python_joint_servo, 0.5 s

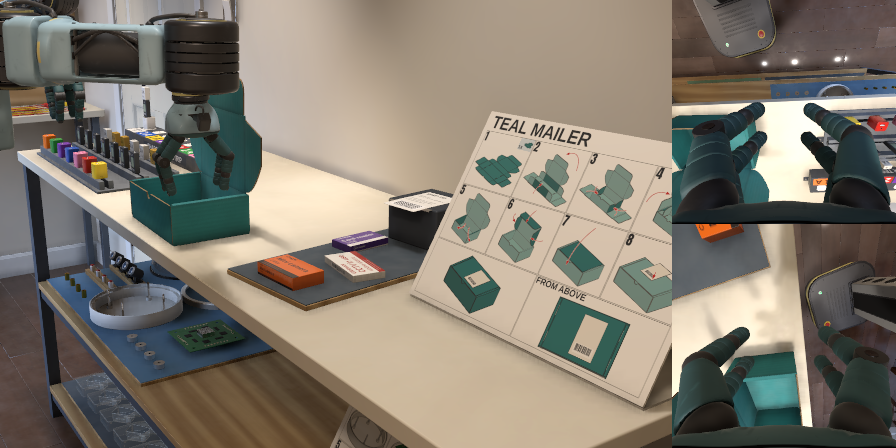R joints 89 67 -91 131 -92 88 85, 364 -216 955, 0 0 -100, -94 35 0, 71, tips 18 -44 131, 19 43 131, -19 43 131, -19 -43 131. L joints 71 62 -58 130 -87 107 141, 363 215 1025, 0 0 -100, 26 97 0, 39, tips 18 28 131, 19 -28 131, -19 -27 131, -19 28 131. Torso joints 701. Base. Camera -415 -1352 1275, 67 69 -28, 72 -70 -1
right.servo_j([1.547, 1.167, -1.594, 2.285, -1.609, 1.544, 1.477])
right.gripper.move(0.071)
right.move_thumb(0.018, -0.044, 0.131)
right.move_index(0.019, 0.043, 0.131)
right.move_middle(-0.019, 0.043, 0.131)
right.move_ring(-0.019, -0.043, 0.131)
left.servo_j([1.235, 1.088, -1.007, 2.270, -1.522, 1.870, 2.456])
left.gripper.move(0.039)
left.move_thumb(0.018, 0.028, 0.131)
left.move_index(0.019, -0.028, 0.131)
left.move_middle(-0.019, -0.027, 0.131)
left.move_ring(-0.019, 0.028, 0.131)
torso.move(0.701)
base.move(0.000, 0.000, 0.000)

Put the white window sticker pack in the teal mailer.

right.servo_j([1.522, 1.303, -1.577, 2.059, -1.609, 1.530, 1.115])
right.move_index(0.019, 0.044, 0.131)
right.move_middle(-0.019, 0.044, 0.131)
right.move_ring(-0.019, -0.044, 0.131)
left.servo_j([1.235, 1.089, -1.007, 2.270, -1.522, 1.869, 2.455])
left.gripper.move(0.040)
left.move_thumb(0.018, 0.027, 0.131)
left.move_index(0.019, -0.027, 0.132)
